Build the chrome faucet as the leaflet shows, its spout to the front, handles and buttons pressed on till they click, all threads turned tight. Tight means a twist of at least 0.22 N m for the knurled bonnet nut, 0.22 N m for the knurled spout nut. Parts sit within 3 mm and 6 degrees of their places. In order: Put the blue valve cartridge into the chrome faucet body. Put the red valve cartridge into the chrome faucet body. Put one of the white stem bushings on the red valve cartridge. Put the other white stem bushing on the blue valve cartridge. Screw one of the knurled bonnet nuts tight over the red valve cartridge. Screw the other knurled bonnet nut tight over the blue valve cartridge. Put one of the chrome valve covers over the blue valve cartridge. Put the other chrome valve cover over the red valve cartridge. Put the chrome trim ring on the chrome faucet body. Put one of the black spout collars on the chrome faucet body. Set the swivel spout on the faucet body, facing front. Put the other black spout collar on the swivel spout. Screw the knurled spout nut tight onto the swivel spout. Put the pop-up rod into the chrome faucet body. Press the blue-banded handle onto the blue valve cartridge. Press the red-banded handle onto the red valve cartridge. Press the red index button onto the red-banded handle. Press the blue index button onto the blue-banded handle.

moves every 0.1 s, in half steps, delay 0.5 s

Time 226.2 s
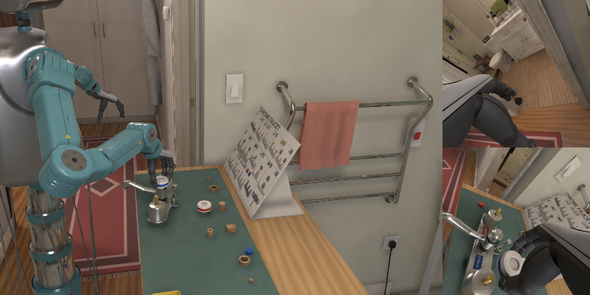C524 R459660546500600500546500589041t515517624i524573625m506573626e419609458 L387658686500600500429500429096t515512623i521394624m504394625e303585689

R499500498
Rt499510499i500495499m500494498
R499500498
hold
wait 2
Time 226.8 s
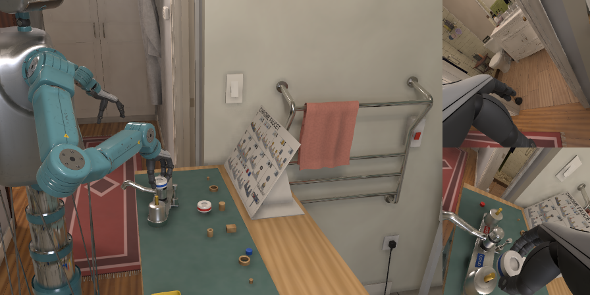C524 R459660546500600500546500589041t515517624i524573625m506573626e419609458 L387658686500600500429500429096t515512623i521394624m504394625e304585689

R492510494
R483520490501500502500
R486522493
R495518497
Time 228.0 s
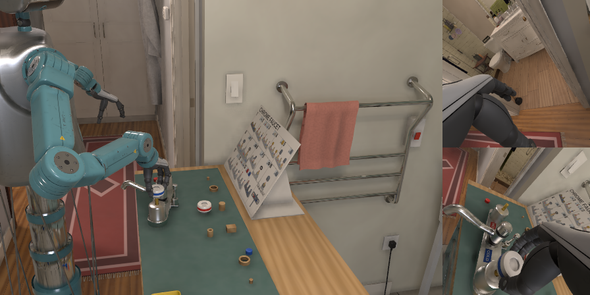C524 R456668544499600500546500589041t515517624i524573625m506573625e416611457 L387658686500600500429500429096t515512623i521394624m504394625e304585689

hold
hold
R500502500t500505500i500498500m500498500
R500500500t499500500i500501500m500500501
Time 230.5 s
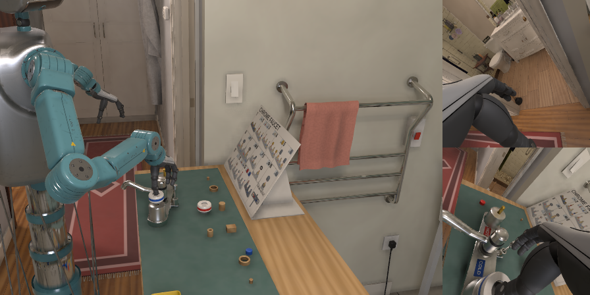C524 R461669553499600500546500589064t515505624i524585625m506584625e421618465 L387658686500600500429500429096t515512623i521394624m504394625e304585689

Rt500508501
R498532494
R498534494t500509501
hold
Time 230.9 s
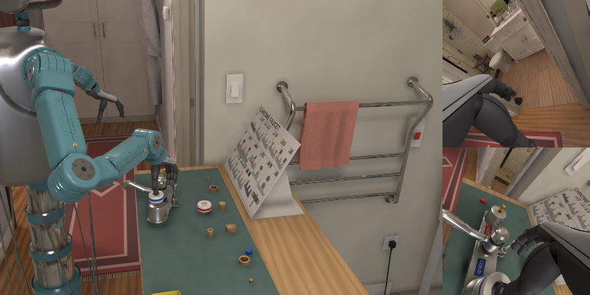C524 R461669552498600498546503589064t515506624i524585625m506584625e422618466 L387658686500600500429500429096t515512623i521394624m504394625e304585689

Rt500510502
R499534496
R504502499500500500500t500510501 L504500499
Rt500511501
Rt500506500
Rt500501500
Rt500500499
Rt500499499
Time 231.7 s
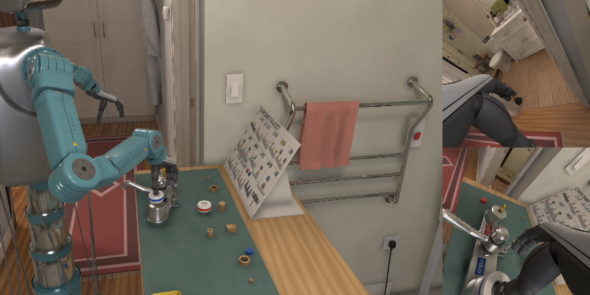C524 R461669552497600496546504588062t515508625i524585625m506584625e423618466 L387658686500600500429500429096t515512623i521394624m504394625e304585689

R500504500t501498499
R500498500
R502478499t501498500
R511456501t500498500
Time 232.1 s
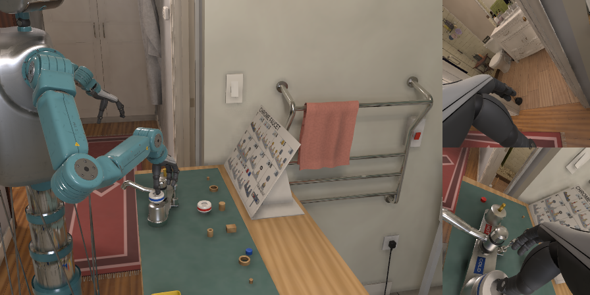C524 R461668552498600496546504589056t515513625i524585625m506584625e423618466 L387658686500600500429500429096t515512623i521394624m504394625e304585689

R542462510502500499500
R577484519504500499500
R592520522503498497500
R586550521503498497500
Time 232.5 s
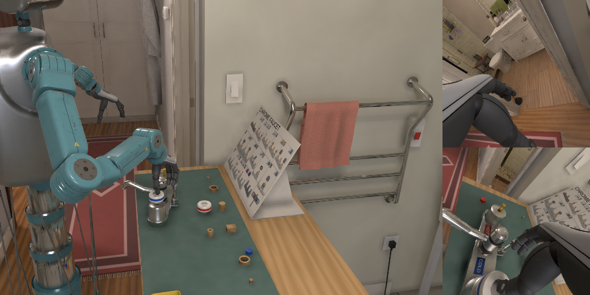C524 R461668552498600497546504589059t515511624i524585625m506584625e423617466 L387658686500600500429500429096t515512623i521394624m504394625e304585689

R577570519
R573572518503500497500
R562562517
R547548513
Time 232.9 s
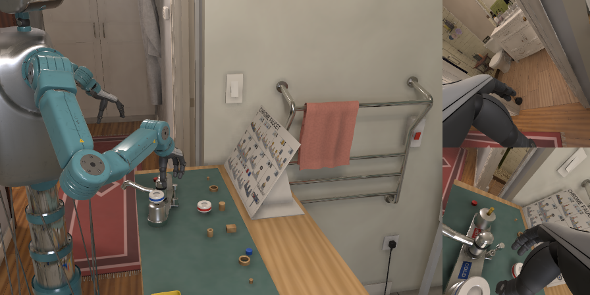C524 R472663555498600499546502589060t515509624i524585625m506584625e431617471 L387658686500600500429500429096t515512623i521394624m504394625e304585689

R527528508501500498500
R511512501
hold
hold
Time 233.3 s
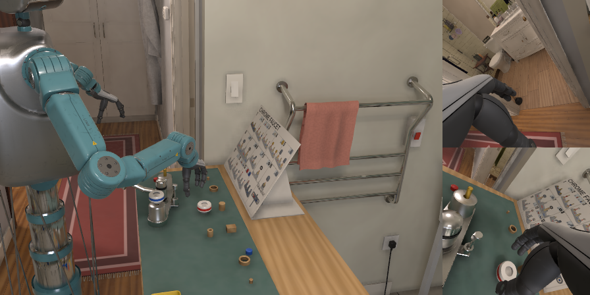C524 R488676559499600501546500589060t515509624i524585625m506584625e436623481 L387658686500600500429500429096t515512623i521394624m504394625e304585689

hold
hold
R500522500
R502542499
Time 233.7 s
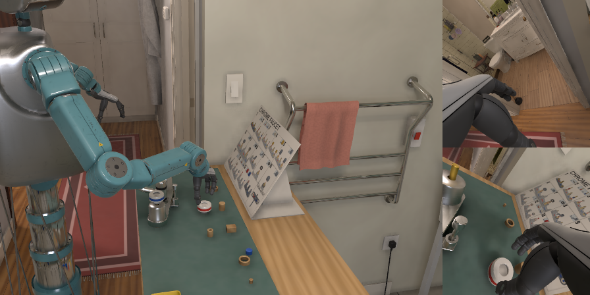C524 R493681560500600501545499589060t515509624i524585625m506584625e437625484 L387658686500600500429500429096t515512623i521394624m504394625e304585689

R500544500
R500530500
R500516500
hold
R500502500
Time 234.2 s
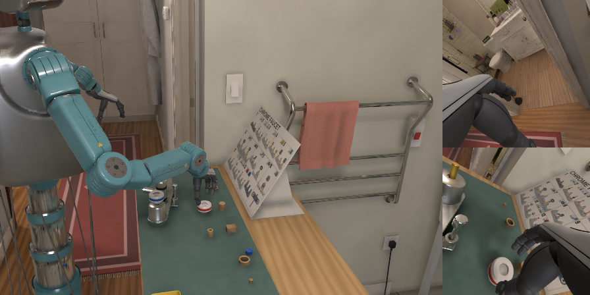C524 R493684560500600501546498589060t515509624i524585625m506584625e436626485 L387658686500600500429500429096t515512623i521394624m504394625e304585689

hold
hold
Rt500506500i500495500m500495500
hold
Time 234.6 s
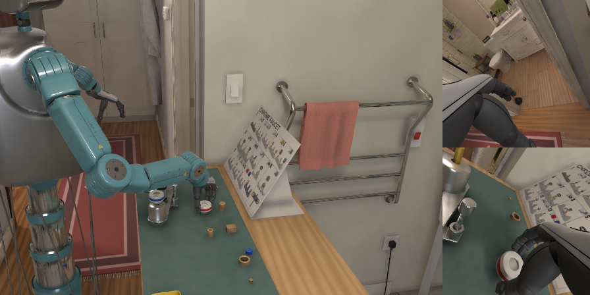C524 R493690560501600501546498589060t515509624i524585625m506584625e435627487 L387658686500600500429500429096t515512623i521394624m504394625e304585689

Ri500495500m500495500
Rt500504500i500495500m500495500
Rt500504500i500495500m500495500
Ri500495500m500495500
Rt500504500i500495500m500495500
Rt499500500i499500500m500499500
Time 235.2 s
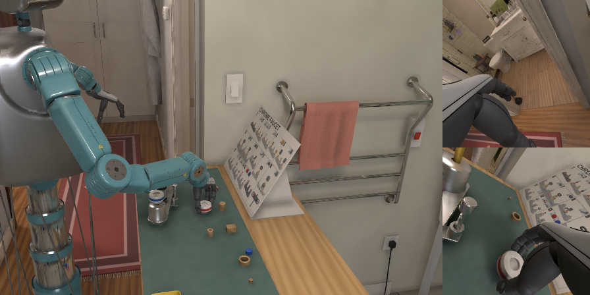C524 R493690560501600501546498589051t515514624i524580625m506580625e435627487 L387658686500600500429500429096t515512623i521394624m504394625e304585689

Rt500504500i499499500m500498499
Rt501509499i499498500m500497499
R497488503t501510499i500496500
R492466508500498500500t501510499i500495500m500495499
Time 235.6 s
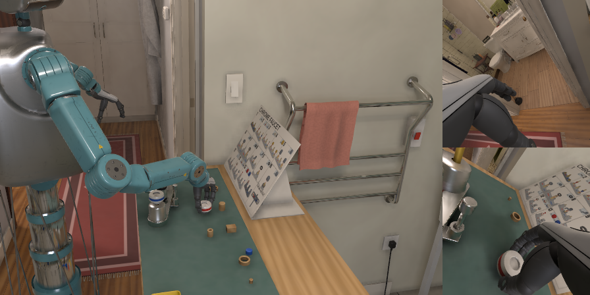C524 R493690560501600501546498589043t515516624i524574625m506574626e435627487 L387658686500600500429500429096t515512623i521394624m504394625e304585689

R477446523500494500500i500494499m500494499
R455438543500488500500
R441440559500484500500
R434442565500482500500
R432444565500480500500
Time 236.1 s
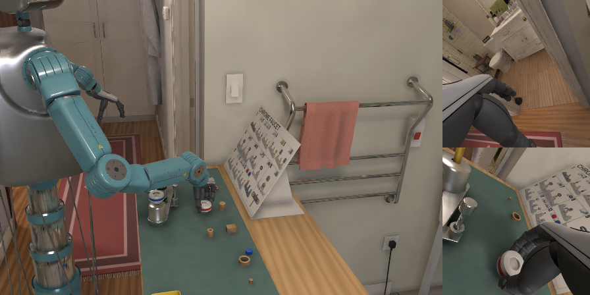C524 R493688561500600501545499589042t515518624i524575626m506575626e435626486 L387658686500600500429500429096t515512623i521394624m504394625e304585689

R432446565500480500500
R433450567501482502500e507516544
R431454569501482502500
R437462562500482500500
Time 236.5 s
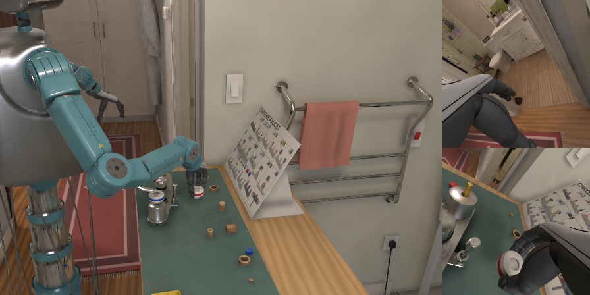C524 R483676570501600501537499593041t515517625i524574625m506574626e437626487 L387658686500600500429500429096t515512623i521394624m504394625e304585689

R448470548500486500500
R466482529500492500500
R487492514501496502500
R497498503
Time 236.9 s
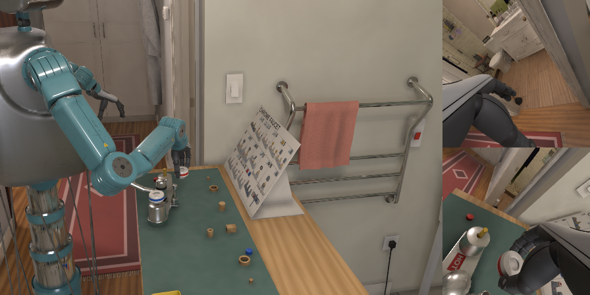C524 R469665584500600501524499597041t515517625i524574625m506574626e438629495 L387658686500600500429500429096t515512623i521394624m504394625e304585689

hold
hold
R488510503
R477522506498500501500
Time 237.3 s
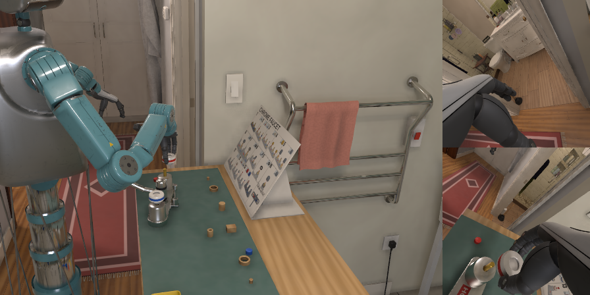C524 R460660592501600501516499599041t516517625i524574625m506574626e439630501 L387658686500600500429500429096t515512623i521394624m504394625e304585689

R481524505
R492518502
R500518500
R500520500
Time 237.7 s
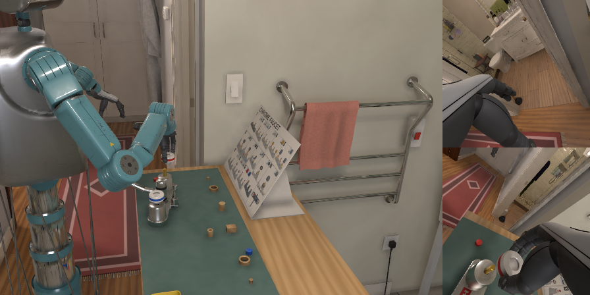C524 R460660592500600501516499599041t515517625i524574625m506574626e439631501 L387658686500600500429500429096t515512623i521394624m504394625e304585689

R501522502
R501524502
R500524500
R500520500499500498500
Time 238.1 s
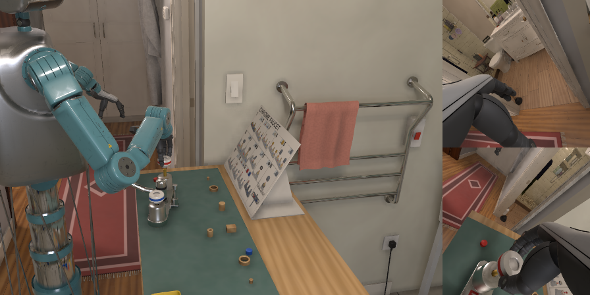C524 R456664593500600500516500599041t516517625i524574625m506574626e437632501 L387658686500600500429500429096t515512623i521394624m504394625e304585689

R500512500
Rt500511498
hold
hold
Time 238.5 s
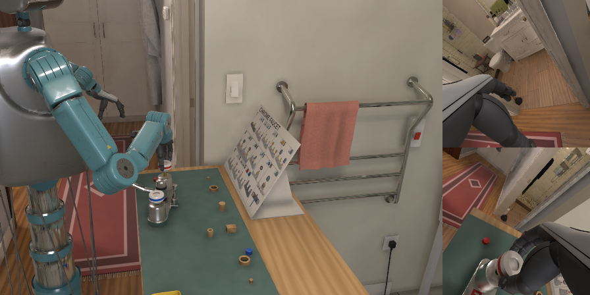C524 R457669594500600500516500599041t516517625i524574625m506574626e435633501 L387658686500600500429500429096t515512623i521394624m504394625e304585689

Rt500505499i500498499m500498499
Rt500500501i500499500m500499500
Rt500499500i500501500m500501500
Rt500499500i500502500m500502500
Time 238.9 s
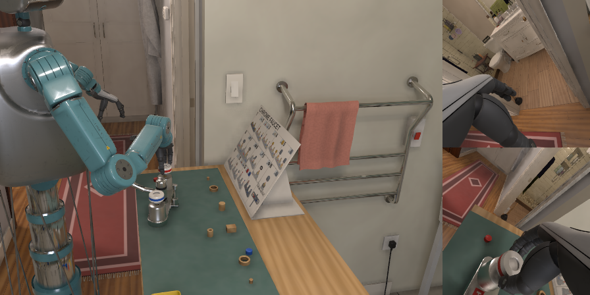C524 R457671594500600500516500599041t515518625i524574625m506574626e435633501 L387658686500600500429500429096t515512623i521394624m504394625e304585689

Rt500498500i500503500m500503500
R500496500t500497500i500503500m500503500
R500482500t500493500i500508500m500508500
R501468502i500508500m500508500
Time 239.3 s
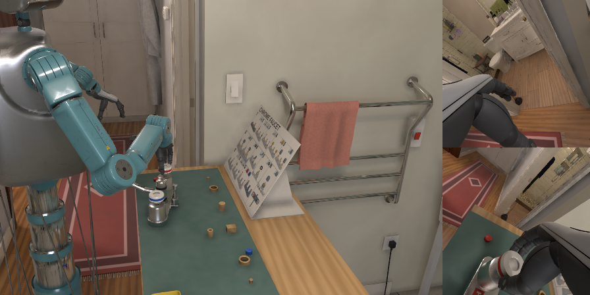C524 R457671594500600500516500599045t515516625i524575625m506575626e435633501 L387658686500600500429500429096t515512623i521394624m504394625e304585689

R503470520
R506480540i499502500
R506492546
R506498540
R504508524
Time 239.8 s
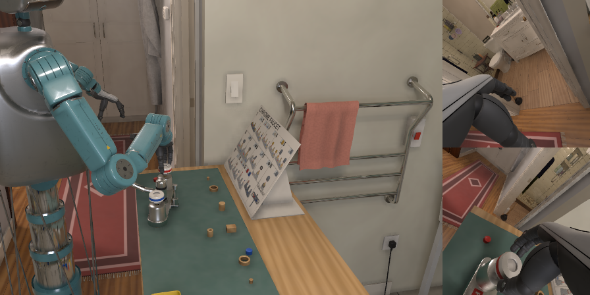C524 R457668594501600500516500599057t515510625i524582625m507583626e436633501 L387658686500600500429500429096t515512623i521394624m504394625e304585689

R502516508
R500522500
R498524501
R500526500t500501500
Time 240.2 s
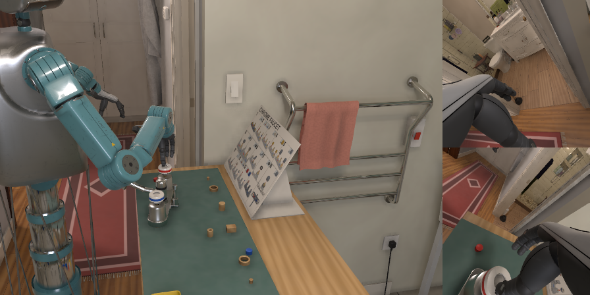C524 R458665602500600500516500599061t515508625i524585625m507585626e438633510 L387658686500600500429500429096t515512623i521394624m504394625e304585689

R499534498
R501532496t500504500
Rt500506500
Rt500507500
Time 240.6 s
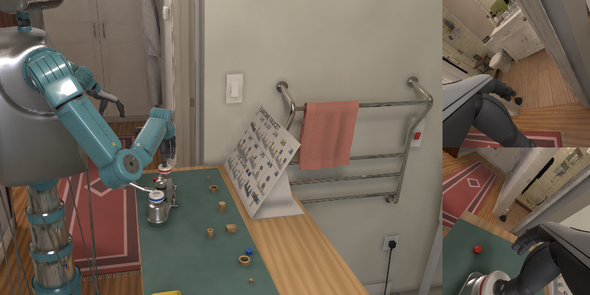C524 R458668603500600500516500599063t515507624i524585625m507585626e437634511 L387658686500600500429500429096t515512623i521394624m504394625e304585689

hold
Rt500508501
R499520496t500509501i500494500m500494500
R499502496t500514501i500489500m500489500
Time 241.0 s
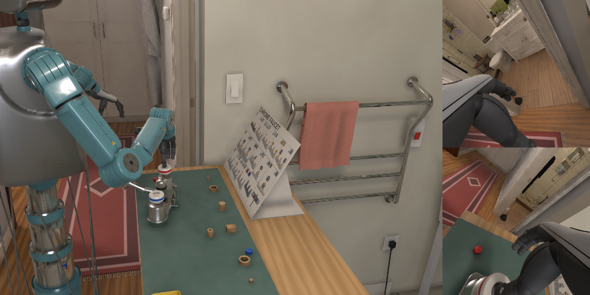C524 R458669604500600498516502599065t515505624i524585625m507585626e438633512 L387658686500600500429500429096t515512623i521394624m504394625e304585689

R499482496t500514501i500488500m500488500
R499460498i500495500m500494499
R491456506t500500499
R476472521504498499500t500502499i500497499m500496499
R466510529t500501500i500497500m500498500
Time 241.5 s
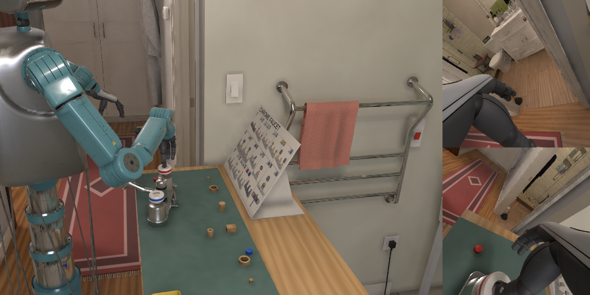C524 R458669603500600497516503599060t515507624i524581625m507582626e438633512 L387658686500600500429500429096t515512623i521394624m504394625e304585689

R465554532502498499500t500504500
R465584532t500500501i500501500
R465592532501496502500t500504500i500498500m500497500
R470580528t500502500i501500500m500499500
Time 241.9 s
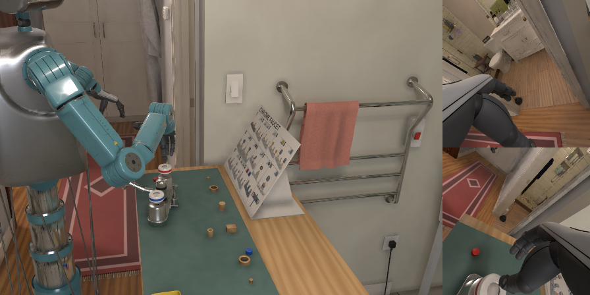C524 R457662604500600500516500599040t515518624i524574625m506573625e439633513 L387658686500600500429500429096t515512623i521394624m504394625e304585689

R476562521502498499500t500504499i500498500m500499500
R485540512t500501500i500501500m500501500
R493518506
Ri500501500
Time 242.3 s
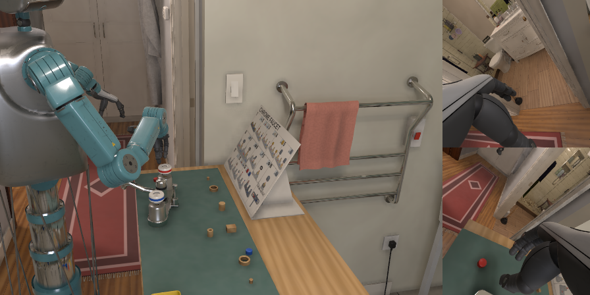C524 R449674611500600501514499599036t515520625i524571625m506571625e432637517 L387658686500600500429500429096t515512623i521394624m504394625e304585689

hold
hold
hold
hold
